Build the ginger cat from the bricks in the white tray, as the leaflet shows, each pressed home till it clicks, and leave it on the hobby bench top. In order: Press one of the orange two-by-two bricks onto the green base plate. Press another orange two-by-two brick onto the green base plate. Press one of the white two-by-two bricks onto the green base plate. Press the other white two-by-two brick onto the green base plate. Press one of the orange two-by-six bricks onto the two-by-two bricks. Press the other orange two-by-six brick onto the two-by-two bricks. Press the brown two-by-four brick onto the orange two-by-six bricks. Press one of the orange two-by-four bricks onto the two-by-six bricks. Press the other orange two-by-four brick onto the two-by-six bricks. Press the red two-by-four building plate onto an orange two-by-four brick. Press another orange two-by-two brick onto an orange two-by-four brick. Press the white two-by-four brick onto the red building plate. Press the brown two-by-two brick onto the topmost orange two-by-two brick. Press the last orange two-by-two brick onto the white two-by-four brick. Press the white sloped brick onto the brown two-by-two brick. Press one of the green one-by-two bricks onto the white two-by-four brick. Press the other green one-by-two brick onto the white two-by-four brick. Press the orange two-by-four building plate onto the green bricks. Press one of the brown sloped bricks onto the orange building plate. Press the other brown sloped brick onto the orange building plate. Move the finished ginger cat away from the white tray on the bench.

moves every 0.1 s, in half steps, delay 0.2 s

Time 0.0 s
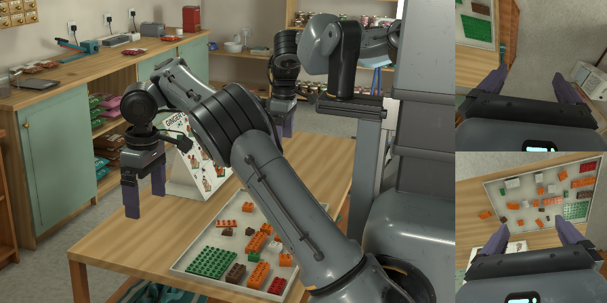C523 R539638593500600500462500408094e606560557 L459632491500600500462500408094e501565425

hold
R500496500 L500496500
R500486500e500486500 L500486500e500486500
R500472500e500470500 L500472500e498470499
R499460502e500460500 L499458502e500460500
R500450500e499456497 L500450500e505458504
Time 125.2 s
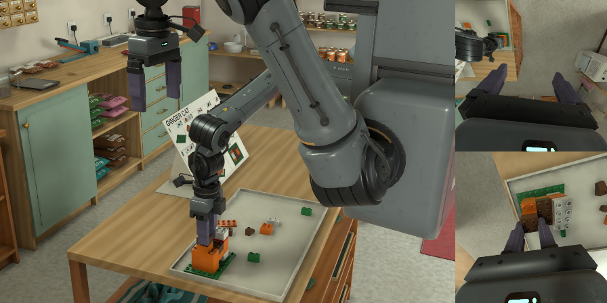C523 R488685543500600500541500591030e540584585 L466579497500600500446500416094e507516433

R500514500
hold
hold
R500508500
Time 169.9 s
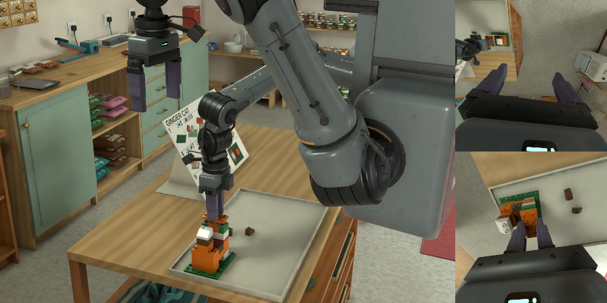C523 R493677558500600500541500591024e549580597 L466579497500600500446500416094e507516433

R500508500
R500510500
R500510500
R502514500
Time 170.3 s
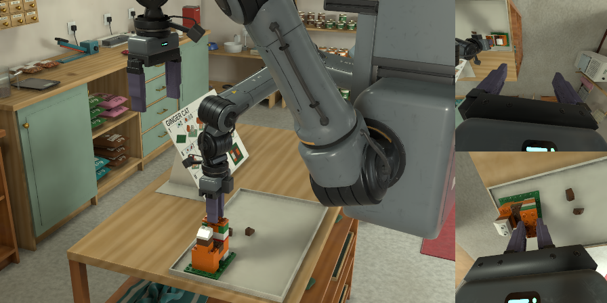C523 R493678558500600500541500591024e549581597 L466579497500600500446500416094e507516433

R502518500
R502522500
R502526500
hold
R502520500
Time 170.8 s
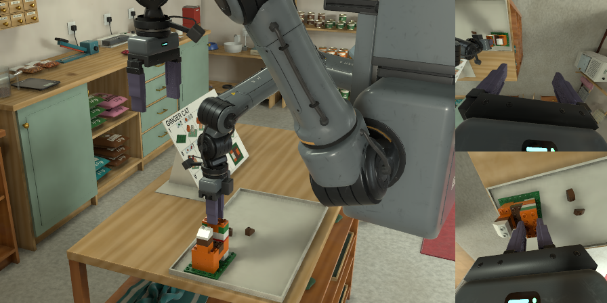C523 R493679558500600500541500591025e549582597 L466579497500600500446500416094e507516432

hold
hold
R502510500
R500502500500500500510
R500500500500500500508
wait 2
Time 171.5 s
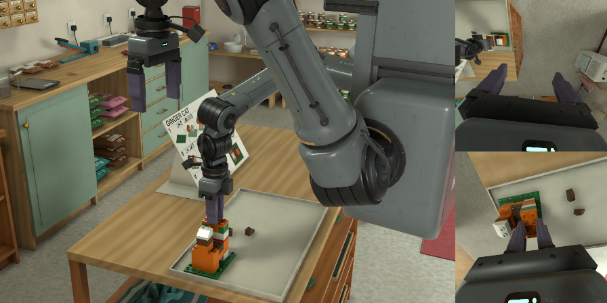C523 R493679558500600500541500591024e549582597 L466579497500600500446500416094e507516433

hold
hold
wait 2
R500484500
R501468504500498500500
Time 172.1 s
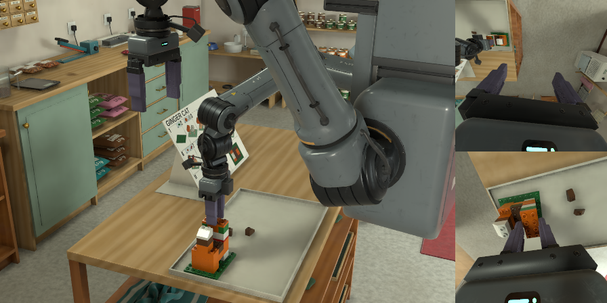C523 R493679558500600500541500591032e549582597 L466579497500600500446500416094e507516433

R506464523500494500500
R514474547500490500491
R523506577500486500500e540486539
R530538598500480500500
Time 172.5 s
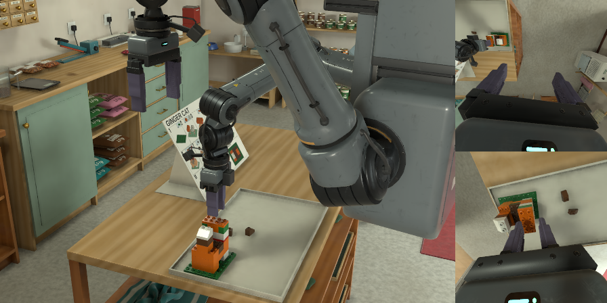C523 R495673564500600500537500593032e553577601 L466579497500600500446500416094e507516432

R532568599500480500500
R526586584500484500500
R517588552500490500500
R508578526502494500500
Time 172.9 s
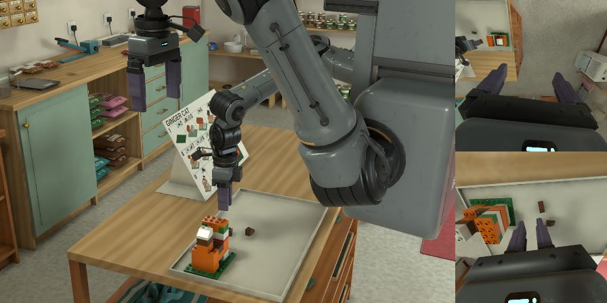C523 R501686584500600499524501597023e561582610 L466579497500600500446500416094e507516433

R503556509
R500534502
R500514502
hold
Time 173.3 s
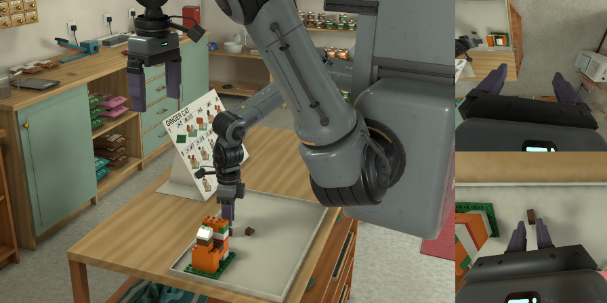C523 R502700588500600500521500598023e560590609 L466579497500600500446500416094e507516433

hold
hold
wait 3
R500506500
R500512500500502500500
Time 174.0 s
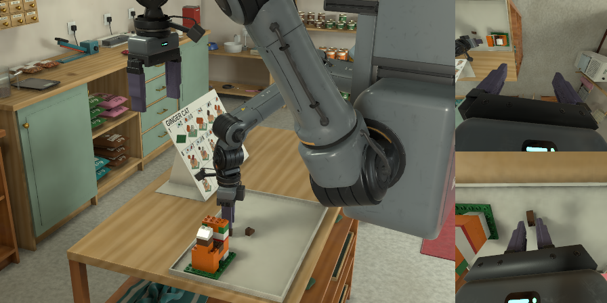C523 R502700588500600500521500598023e560590609 L466579497500600500446500416094e507516433

R500522498
R500528500
R500526500
R500516500
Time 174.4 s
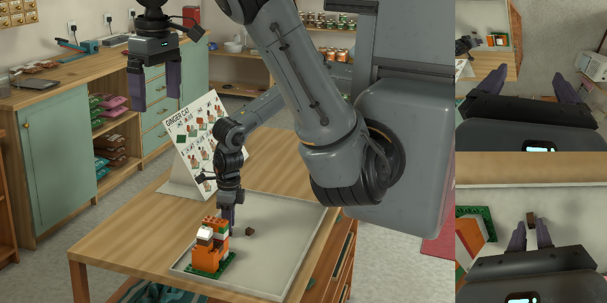C523 R502704588500600500522500598023e559593609 L466579497500600500446500416094e507516433

hold
hold
R500500500500500500476
hold
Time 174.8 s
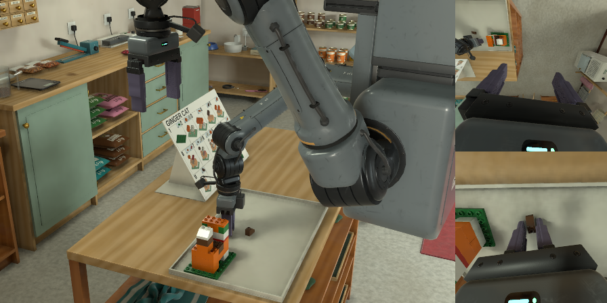C523 R502706588500600500522500598023e559594608 L466579497500600500446500416094e507516433

hold
hold
hold
hold
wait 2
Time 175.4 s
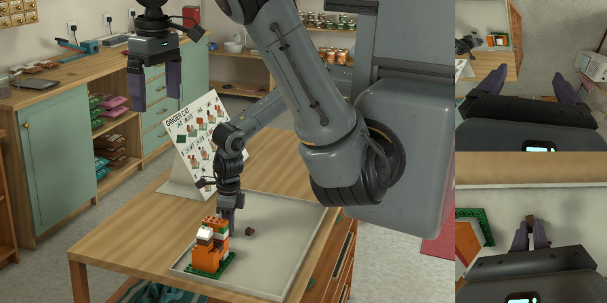C523 R502706588500600500522500598014e559594608 L466579497500600500446500416094e507516433

R499484494500510500500
R498464486500522500500
R496436477500538500500
R496412465500556500500e505458505
R495398457500570500500
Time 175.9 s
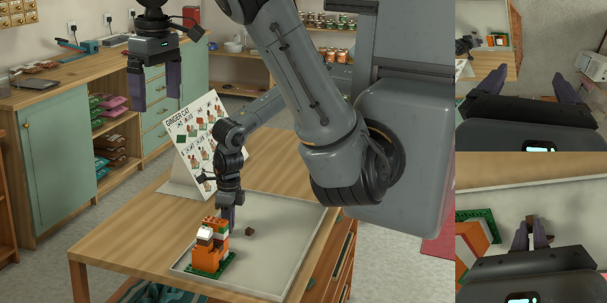C523 R502698584500600500538500592014e560591609 L466579497500600500446500416094e507516433

R495398448498578500500e497448493
R493416446498582498500e487450483
R493436446500584498500e478454474
R493466446500584498500e475470471
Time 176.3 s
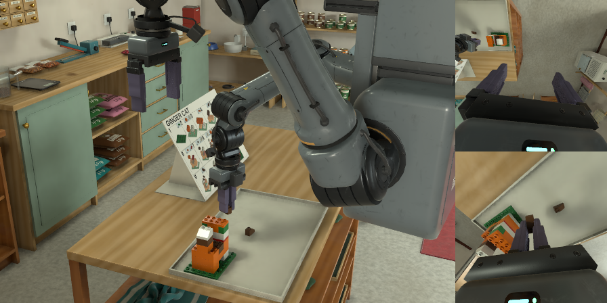C523 R500675572500600500587500549014e559580608 L466579497500600500446500416094e507516433

R495488446500584500500e475480471
R495500448500582500500e476496476
R494500450498576500500e476494474
R495500459498564500500e481496479
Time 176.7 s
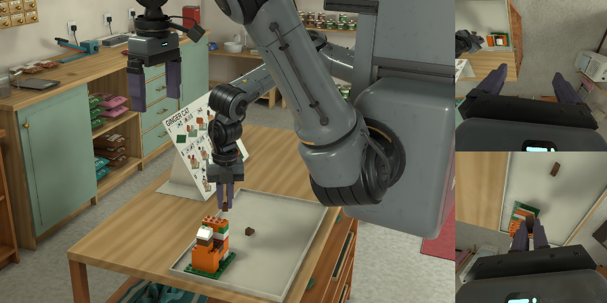C523 R499672562500600501600500496014e554575602 L466579497500600500446500416094e507516432

R497500471500548500500e486504485
R499502484500528500500
R499502494500512500500
hold
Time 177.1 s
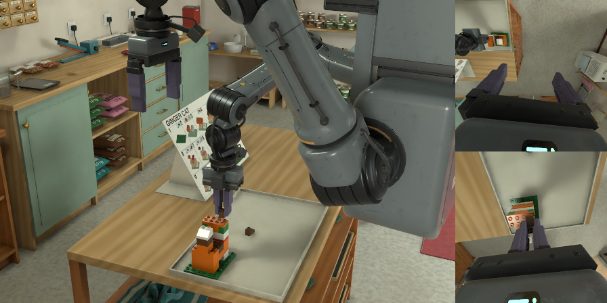C523 R498673555500600500592500460014e551576599 L466579497500600500446500416094e507516432

hold
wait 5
R500508500
R500514500
R500514500
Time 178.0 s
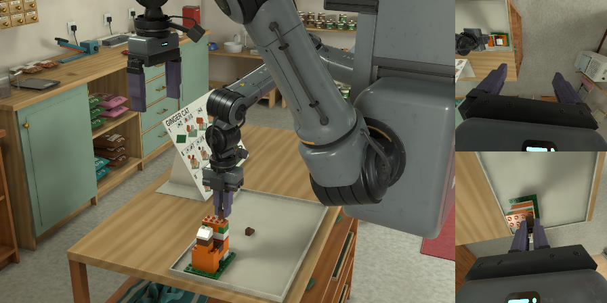C523 R498673555500600500591500459014e551576599 L466579497500600500446500416094e507516432

R500510500
R500508500
R500508500
R500508500
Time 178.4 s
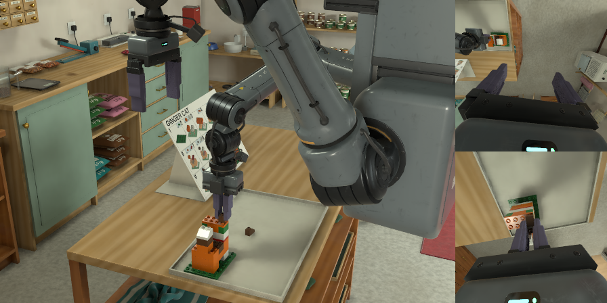C523 R498676555500600500591500459014e550578598 L466579497500600500446500416094e507516432

R500506500
R500508500
R500510500
R500510500
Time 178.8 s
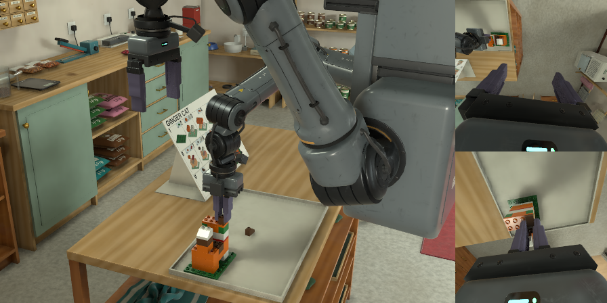C523 R498677555500600500591500459014e550579598 L466579497500600500446500416094e507516432

R500510500
R500512500
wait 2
R500506500
R500500500500500500510
R500500500500500500508
hold
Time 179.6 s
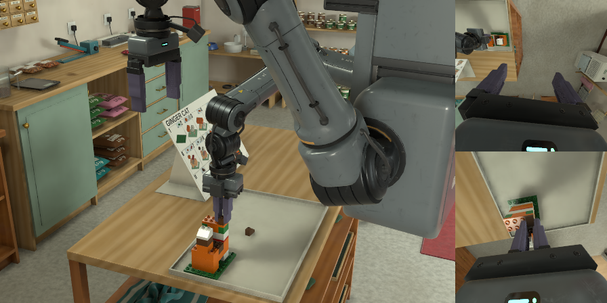C523 R498677555500600500591500459014e550579598 L466579497500600500446500416094e507516432

hold
hold
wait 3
R500486500
R502470502
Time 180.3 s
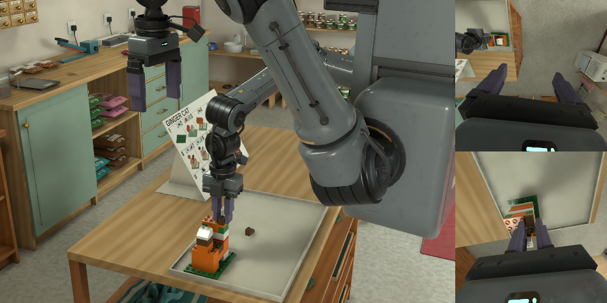C523 R498677555500600500591500459022e550579598 L466579497500600500446500416094e507516432

R507456515500502500500e518462511
R517452531500504500500e530446517
R532478560500506500500e546462536
R547514581500510500500e560494555
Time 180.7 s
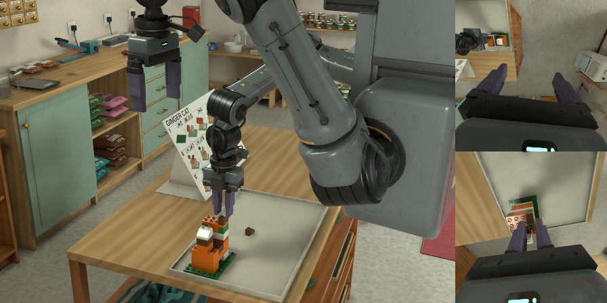C523 R500670557500600500591500458022e554571600 L466579497500600500446500416094e507516432

R557546595500512500500e564522562
R558568599500510500500e563536558
R550584588500508500500
R539592568500508500500
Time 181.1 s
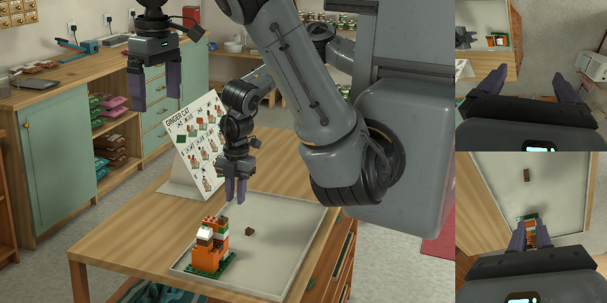C523 R510675576500600500587500451022e567574613 L466579497500600500446500416094e507516432

R525586541
R513572520500502500500
R503550507
R500530500
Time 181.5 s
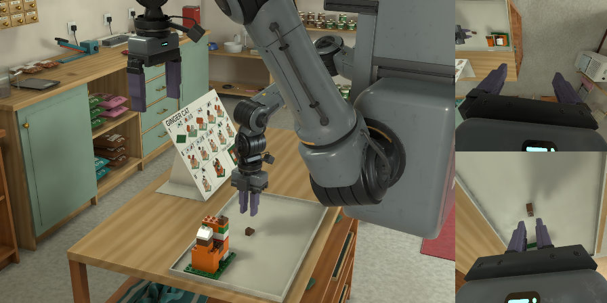C523 R518696589500600500585500447022e572585617 L466579497500600500446500416094e507516432

R500512500
R500504500
Re496494497
hold
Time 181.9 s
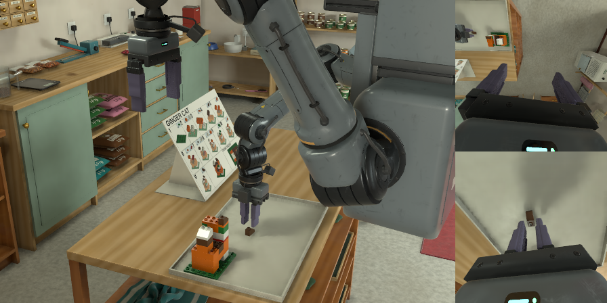C523 R518700589500600500585500447022e571588617 L466579497500600500446500416094e507516433

hold
hold
hold
R498504500
R498512500500498500500
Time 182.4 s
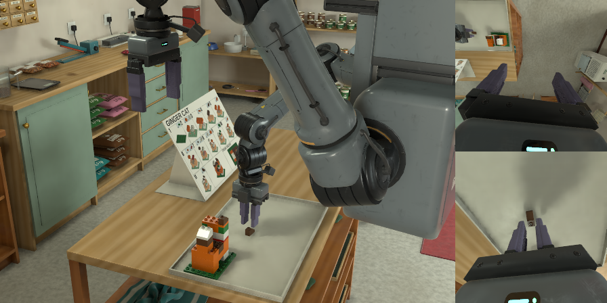C523 R518700589500600500585500447022e571587617 L466579497500600500446500416094e507516433

R500522500e498522502
R500528500e502536502
R500524500e502528500 Le502498500
R500514500
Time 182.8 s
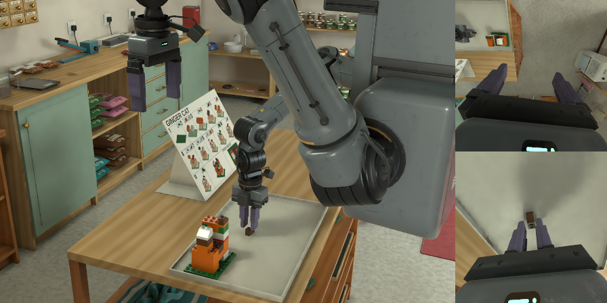C523 R518704589500600500585500448022e571592617 L466579497500600500446500416094e507516433

R498506502
hold
hold
R500500500500500500478
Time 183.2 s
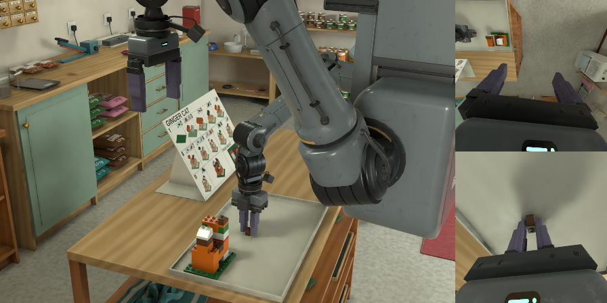C523 R517706589500600500585500448022e571593617 L466579497500600500446500416094e507516432

hold
hold
hold
hold
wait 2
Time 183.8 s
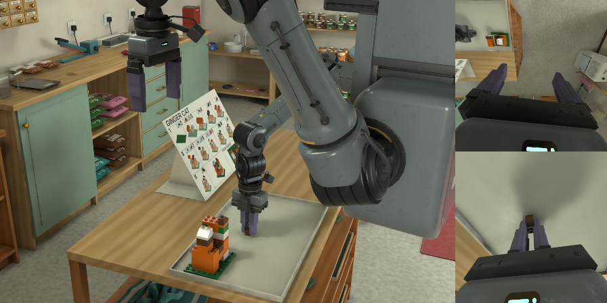C523 R518706589500600500585500448014e571593617 L466579497500600500446500416094e507516432

hold
R500486500
R500466500
R496440499
R493418493
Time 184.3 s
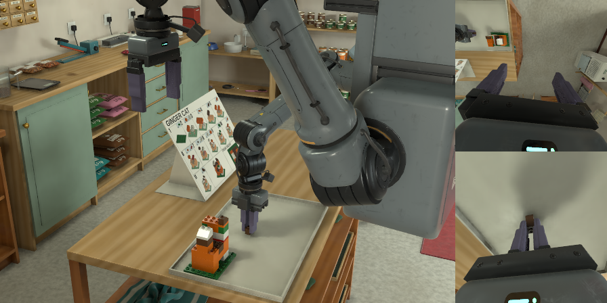C523 R518701589500600500585500448014e571591617 L466579497500600500446500416094e507516432

R477404478500498500500
R458400460500494500500e468442474
R438408439500492498500
R421420426500490498500
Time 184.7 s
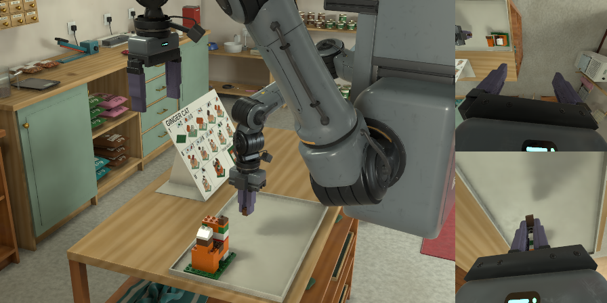C523 R512683584499600500586501450014e570580616 L466579497500600500446500416094e507516432

R417448419500490500500
R418472421500490500500
R433490432500492500500
R450496451500494500500e456496448
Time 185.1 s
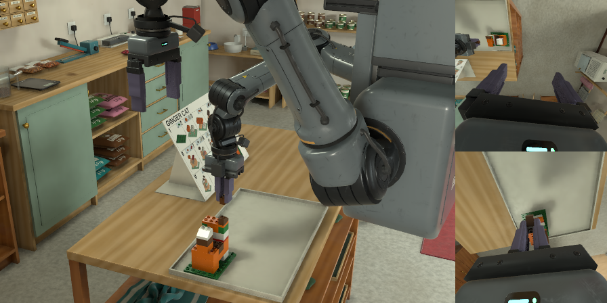C523 R493670565500600500590500457014e554575602 L466579497500600500446500416094e507516433

R472500473
R488500490
hold
R498500500
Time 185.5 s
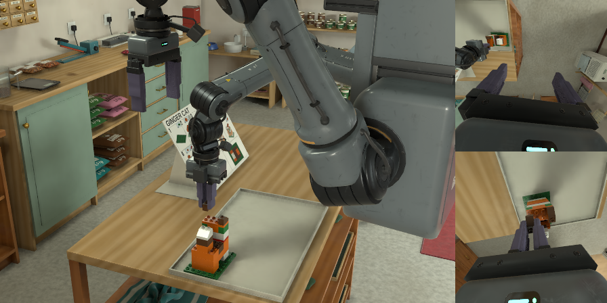C523 R487670560500600500591500459014e547575594 L466579497500600500446500416094e507516433

hold
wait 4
R500510500
R500518500
R502522500
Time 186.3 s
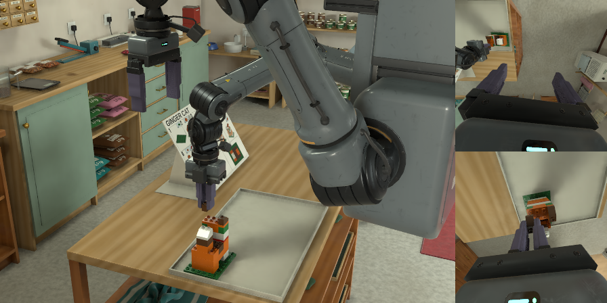C523 R487671560500600500591500459014e547575594 L466579497500600500446500416094e507516432

R500522500
R500518500
R500512500
R500508500
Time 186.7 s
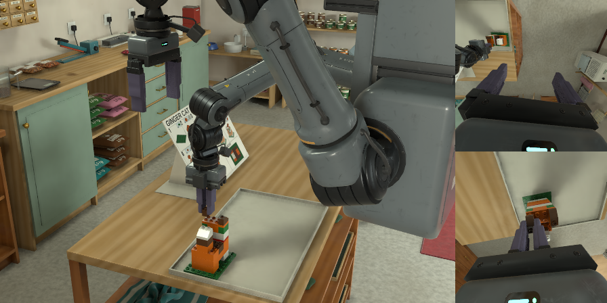C523 R487675560500600500591500459014e546578594 L466579497500600500446500416094e507516432

R500508500
R500508500
R500506500
R502508500
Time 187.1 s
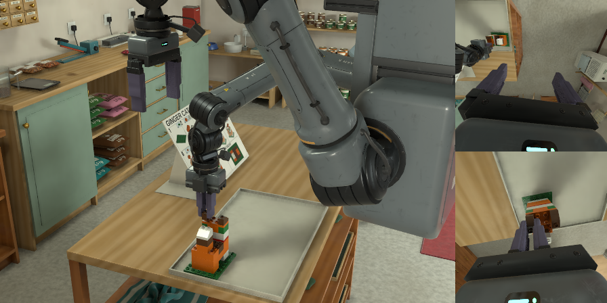C523 R487677560500600500591500459014e546579593 L466579497500600500446500416094e507516432

R502510500
R500510500
R500510500
hold
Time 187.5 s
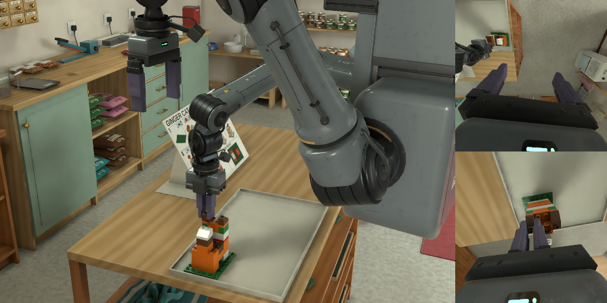C523 R487677560500600500591500459014e546580593 L466579497500600500446500416094e507516432

hold
R500506500
R500500500500500500510
R500500500500500500508
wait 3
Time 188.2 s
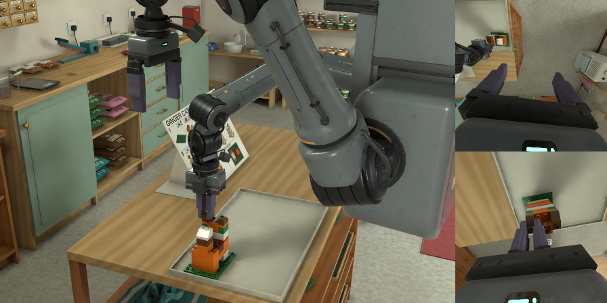C523 R487677560501600500591499459024e546580593 L466579497500600500446500416094e507516432

hold
hold
hold
R500484500
R500468498
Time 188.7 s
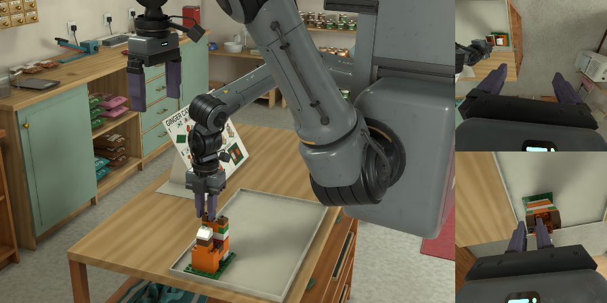C523 R487677560500600500591500459022e546580593 L466579497500600500446500416094e507516433

R501456484
R502454464
R505474448500500500500
R504502444500500500540e484498475
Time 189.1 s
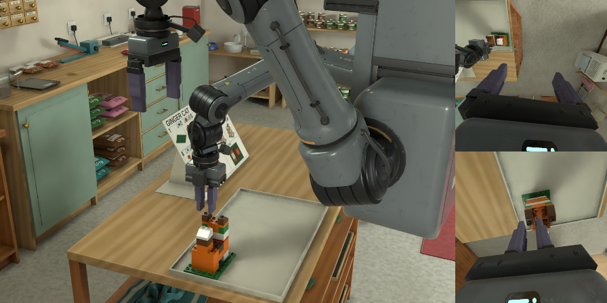C523 R487668554500600500591500459022e546575592 L466579497500600500446500416094e507516432

R503518460500500500540
R501520482500500500540
R501514496500500500540
R500506500500500500536
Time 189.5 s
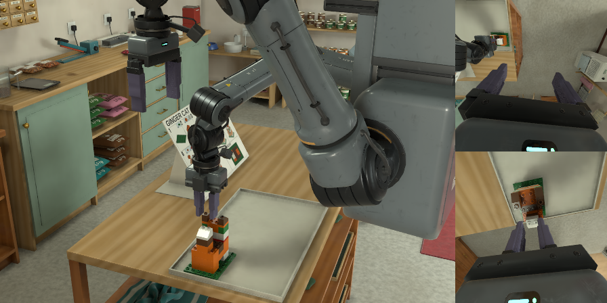C523 R488671547500600500591500459049e543576588 L466579497500600500446500416094e507516433

hold
hold
hold
hold
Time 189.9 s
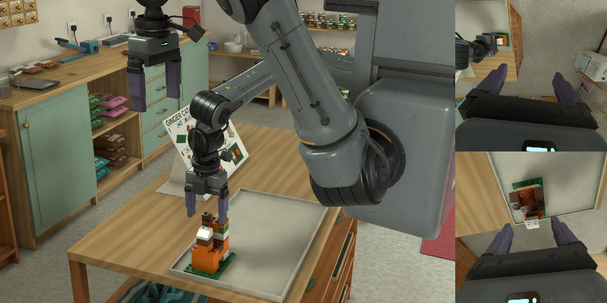C523 R488672547500600500591500459078e543577588 L466579497500600500446500416094e507516433

hold
R500510500
R502522500
R502538498
R500552498
R500558498
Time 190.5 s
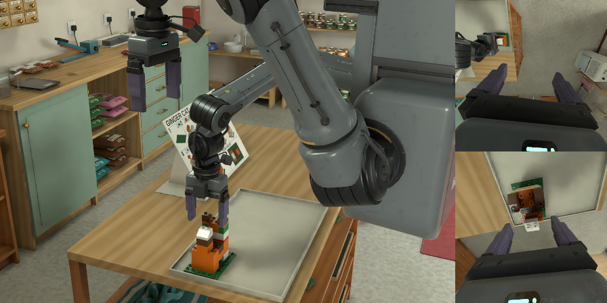C523 R488678547500600500591500459078e543580588 L466579497500600500446500416094e507516433

R500558502
R498558500
R500558500e492528490
R500544500e493522493
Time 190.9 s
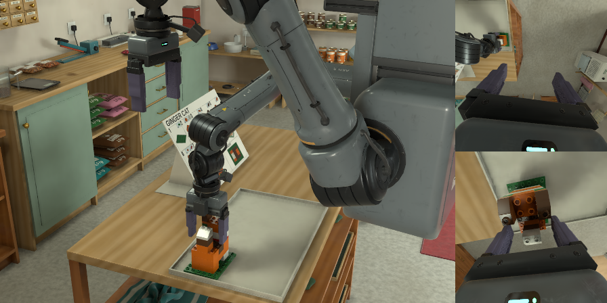C523 R488690547500600500591500459078e541588587 L466579497500600500446500416094e507516433

R500526500e499516496
R500512498
hold
hold
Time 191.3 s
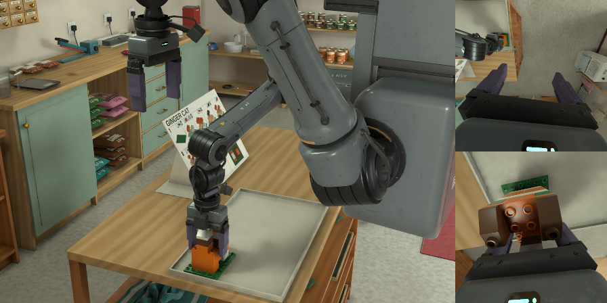C523 R488696547500600500591500459078e540591585 L466579497500600500446500416094e507515432

R500500502500500500460
R500500502500500500460
R500500500500500500460
R500500498500500500460
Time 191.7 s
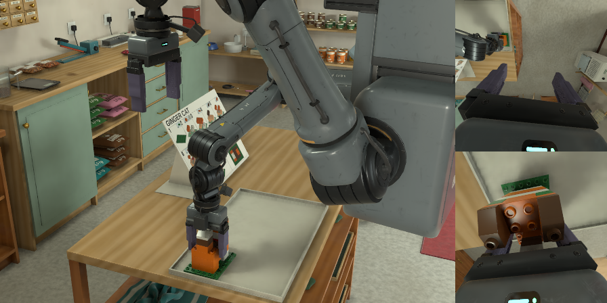C523 R488696547500600500591500459073e540592585 L466579497500600500446500416094e507515432

R500500500500500500490
R500500500500500500490
R500500500500500500490
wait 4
R502490502
R505478507
R512470524
